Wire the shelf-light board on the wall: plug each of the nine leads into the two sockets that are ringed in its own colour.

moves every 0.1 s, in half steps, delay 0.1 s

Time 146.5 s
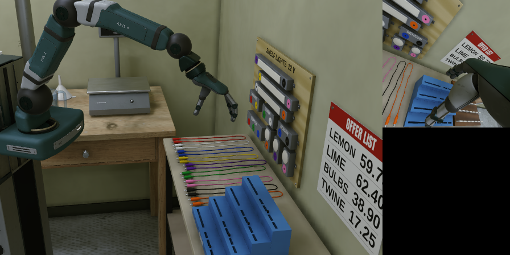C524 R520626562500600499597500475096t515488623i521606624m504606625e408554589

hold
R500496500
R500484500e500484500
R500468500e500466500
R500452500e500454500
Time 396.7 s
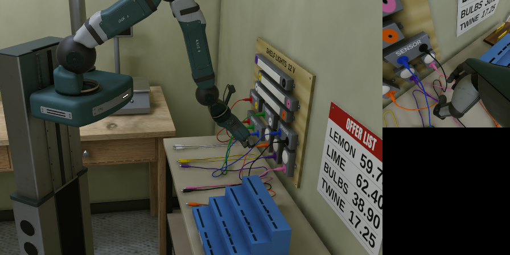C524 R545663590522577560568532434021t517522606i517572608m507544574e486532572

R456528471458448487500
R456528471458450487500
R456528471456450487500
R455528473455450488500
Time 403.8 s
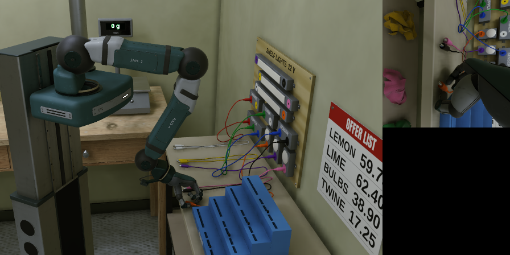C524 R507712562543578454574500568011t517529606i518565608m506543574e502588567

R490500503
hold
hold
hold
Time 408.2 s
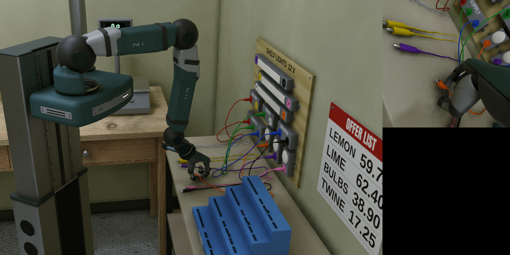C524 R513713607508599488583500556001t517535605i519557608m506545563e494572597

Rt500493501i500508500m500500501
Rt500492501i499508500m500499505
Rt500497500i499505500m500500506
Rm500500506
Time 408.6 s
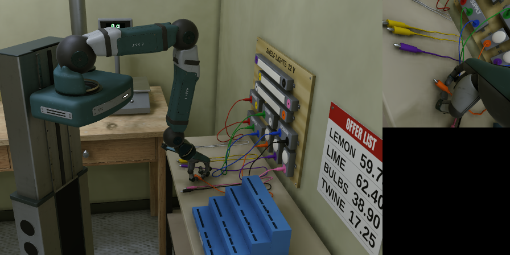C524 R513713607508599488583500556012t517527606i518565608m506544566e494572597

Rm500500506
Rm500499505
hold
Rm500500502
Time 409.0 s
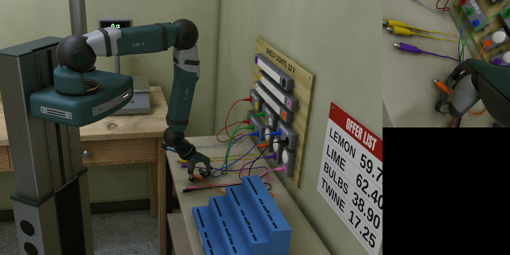C524 R513713607508599488583500556011t517528607i518565608m506543573e494572597

hold
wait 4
R497502503507510503500
R496502505512518507500
R496500505510514506500
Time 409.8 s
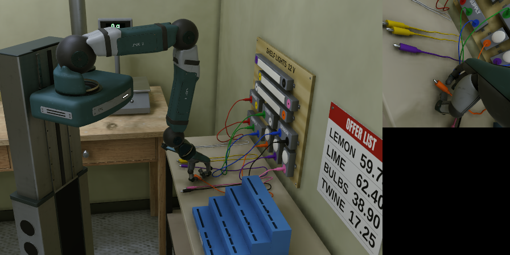C524 R512713607506599491585500552011t517528607i518565608m506544574e494572597

R494500504i499500500
hold
R497500501
hold
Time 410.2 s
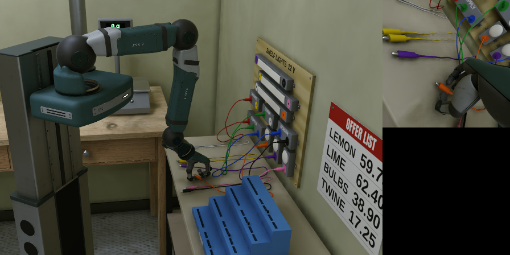C524 R511713608503600494587500549011t517528607i517565608m506544574e494572597

hold
Rt501505500i501495500
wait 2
Rt500502500i500495500
Ri500495500
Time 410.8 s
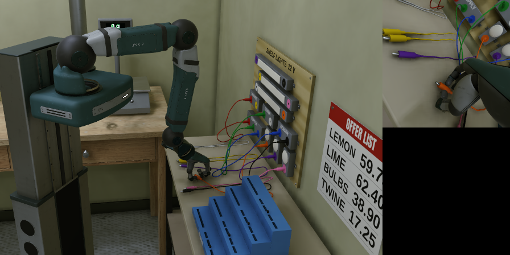C524 R511713608503600494587500549004t518533607i518561608m506544574e494572597

Rt499498500i500495500
Rt500499499i500499499
Rt500503498i500497498m500500498
Rt501508496i501495496m500500497
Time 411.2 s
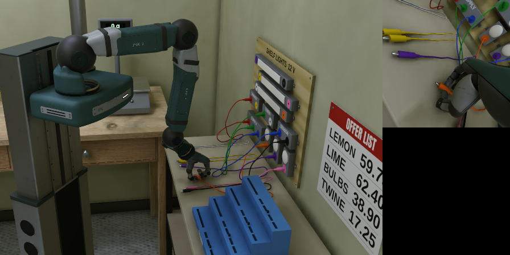C524 R511713608503600494587500549003t518532606i518557608m506544574e494572597

Rt501508496i501494497m500500497
Rt501508497i501493497m500500497
Rm500500497
Ri501492497m500500497
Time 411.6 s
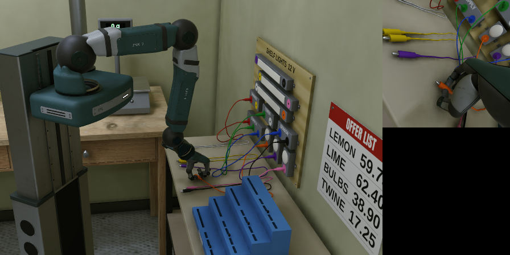C524 R511713608503600494587500549000t518535605i519556607m506544570e494572597

Rt501508497m500500497
Ri502492496m500500497
R500492500502504501500
R500476500506508500500m500500497
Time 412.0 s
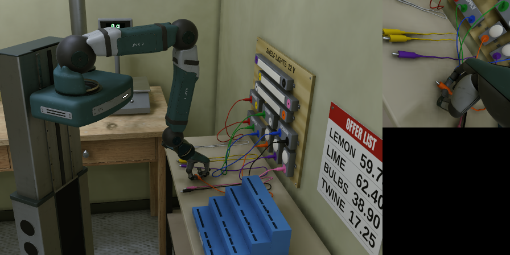C524 R511713608503600494587500549000t518535606i519556608m507544567e494572597

R501472498514520502500
R498484495525534503500
R495496491532544506500m500501498
R496500490536548506500
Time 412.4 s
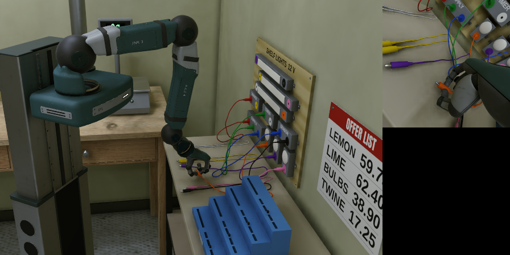C524 R511709608501600507595497532000t518535606i520556608m507544564e494570596

R496502490539548505500
R494502489539548505500
R496506490539544505500
R497514492537540504500
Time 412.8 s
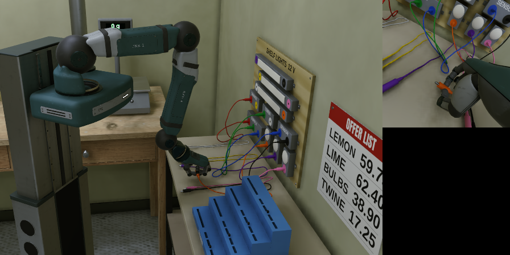C524 R510709607504594533600497497000t518535606i520556608m507545563e496576594

R499518497535534499500
R502516505535528495500
R504514510533524492500
R506512511534522490500
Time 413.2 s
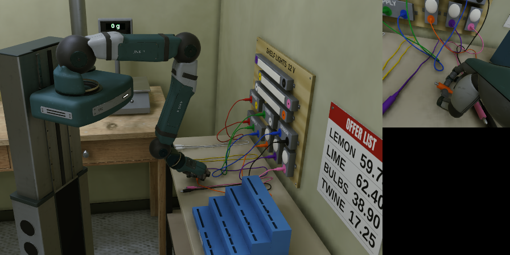C524 R511712609515583553597500474000t518535606i520556608m507545563e496586594

R503510508530518490500
R503506503520510493500
R502504501510506496500
hold
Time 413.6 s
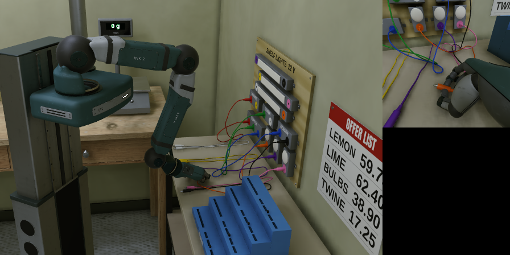C524 R512712610525571565593500464000t518535606i520556607m507545563e495593594

hold
Rt502510495i501490494
Rt503518490i503484489m500500501
Rt503523485i503479484
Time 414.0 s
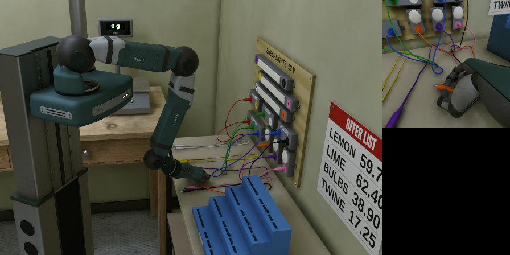C524 R512713610526571566593500463001t518535606i521556607m507545563e495594594

hold
Rt503524484i505478484m500500499
hold
hold
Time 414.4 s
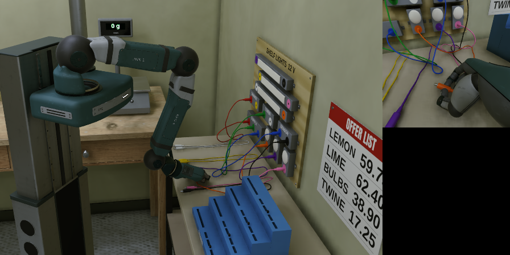C524 R512713610526571566593500463000t519536606i519556607m507545563e495593594

R501478503t503523485i505479485
R504452501500500500500t503521487i505480486
R516428498504506506500
R530416495510514513500t503520488i505481487
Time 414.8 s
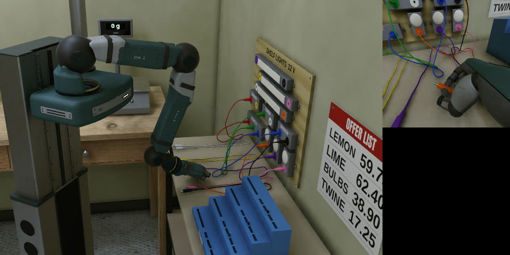C524 R512706610526571566593501462000t519536606i519556607m507545563e496585594

R549408490517524522500i504482487
R565406488522532531500t502519488
R573404484523538533500
R574404482523538533500
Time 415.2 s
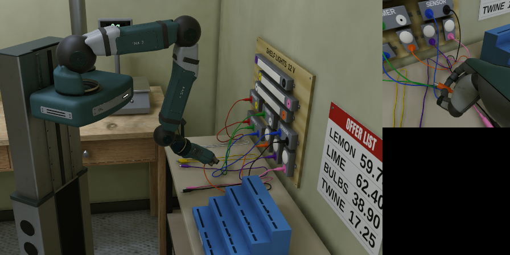C524 R524687609527566570582522447000t519536606i519556607m507545563e494558588

R574404482521538532500
R576404483521540532500
R576406483520540530500
R576406483518542529500
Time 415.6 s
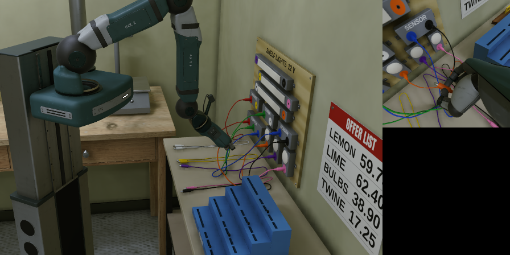C524 R539667606533562572557548433000t519536606i519556607m507545563e485535582

R574406482518542529500
R575408485517540528500
R578424488512534524500
R578446493510528519500
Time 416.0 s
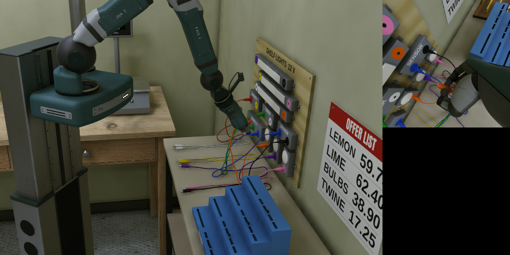C524 R555648603541560568525565428000t519536606i519556607m507545563e478524577

R575476500504516510500
R567500505502506505500
R552510506499502502500
R535508503
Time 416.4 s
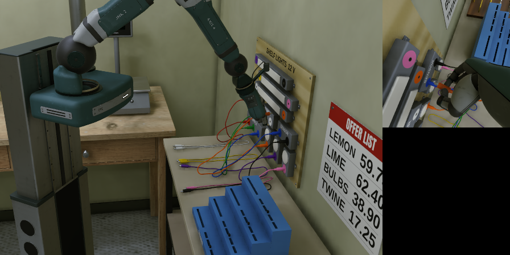C524 R570644603544561566512568428000t519536606i519556607m507545563e482529577

R517504500
hold
hold
hold
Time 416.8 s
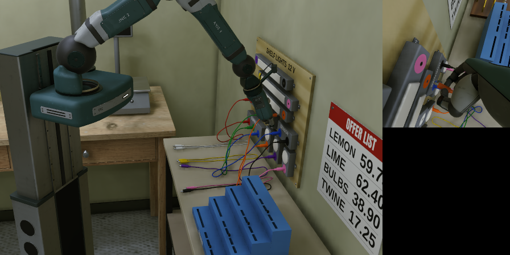C524 R573645604544561566512568428000t519536606i519556607m507545563e484531578

hold
hold
hold
hold
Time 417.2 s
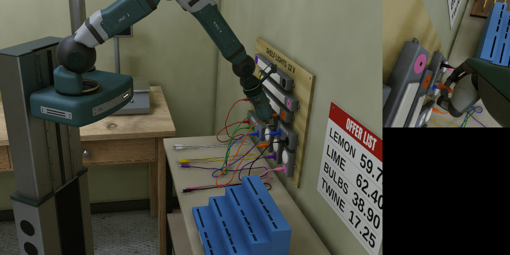C524 R573645604544561566512568428000t519536606i519556607m507545563e484531578

hold
hold
hold
R510504506500502504500
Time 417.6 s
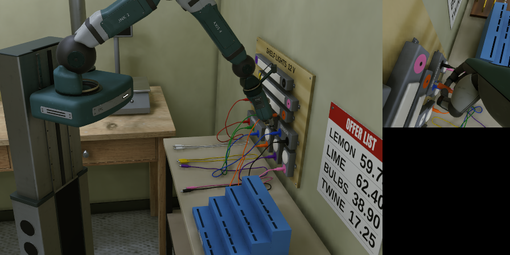C524 R573645604544561566513568428000t519536606i519556607m507545563e484531578

R520508510500502506500
R520506508500502506500
R516502504
R510500502
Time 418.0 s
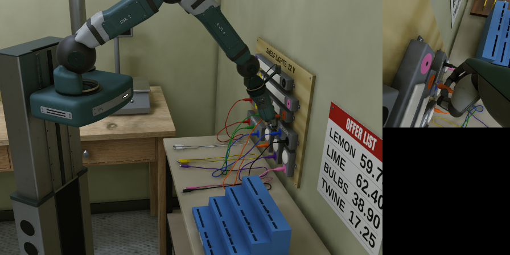C524 R577646605542563565509569428000t519536606i519556607m507545563e486534578

R510498502
R510498502
R508500501t502518489
R507498499
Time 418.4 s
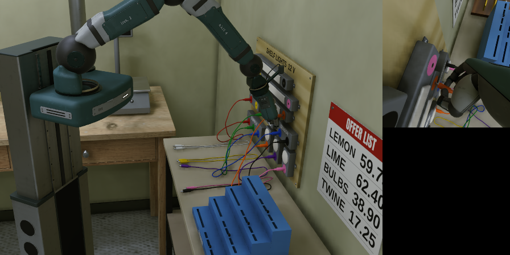C524 R578646605542563565509569428000t518536606i519556607m507545563e486535579

R508494497
R508494497
R506492496
R505492493
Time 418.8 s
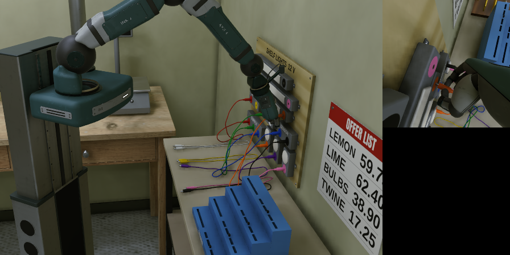C524 R578646605542563565509569428000t517536606i519556607m507545563e486535578

R505490493
R505494498
hold
hold
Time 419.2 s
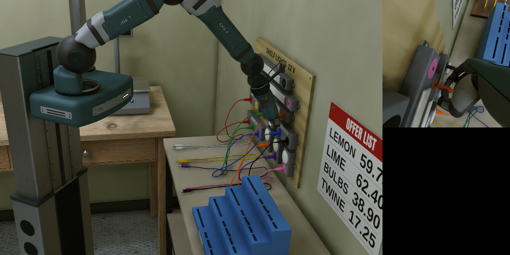C524 R578645604542563565509569428000t517536606i519556608m507545563e486535578

hold
R507496499t505522486i505479484
Rt505523485i505478483
R509494499501502498500
R513494501
